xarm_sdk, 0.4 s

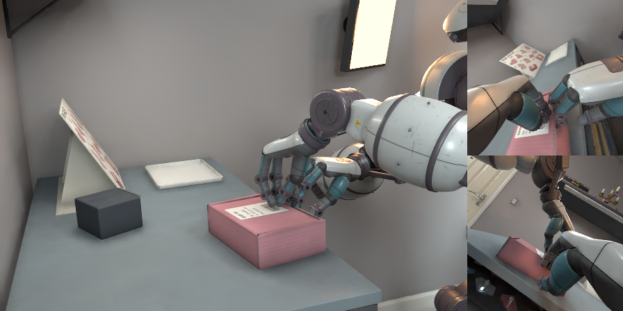R 688 112 907, 68 18 -71, 68 19 70, 25, tips 21 36 153, 30 80 155, 5 81 154. L 745 129 944, 16 -10 -98, -56 81 -17, 0, tips 20 -57 151, 31 -67 155, 5 -65 154. Base. Camera 1026 1145 1283, -18 -96 -22, -98 19 -5
right.set_servo_cartesian([687.6, 111.9, 907.2, 135.2, 0.6, 105.3])
right.set_gripper_position(175)
right.move_thumb(21.1, 35.7, 153.1)
right.move_index(29.7, 80.4, 154.9)
right.move_middle(5.5, 81.0, 154.1)
left.set_servo_cartesian([744.7, 128.6, 943.7, -170.0, 4.0, -144.3])
left.set_gripper_position(0)
left.move_thumb(19.7, -57.0, 150.8)
left.move_index(30.7, -67.2, 155.2)
left.move_middle(5.0, -64.6, 154.3)
base.move(0.0, 0.0, 0.0)

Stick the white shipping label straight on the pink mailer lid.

right.set_servo_cartesian([676.7, 64.3, 960.5, 138.7, 0.6, 102.1])
right.set_gripper_position(390)
right.move_thumb(21.0, 18.4, 153.7)
right.move_index(29.8, 96.9, 154.7)
right.move_middle(5.4, 97.0, 154.7)
left.set_servo_cartesian([725.7, 173.3, 994.8, -170.1, 3.9, -144.3])
left.set_gripper_position(399)
left.move_thumb(20.7, -16.3, 152.4)
left.move_index(30.8, -94.1, 154.8)
left.move_middle(5.4, -94.9, 154.2)
base.move(0.0, 0.1, 0.0)
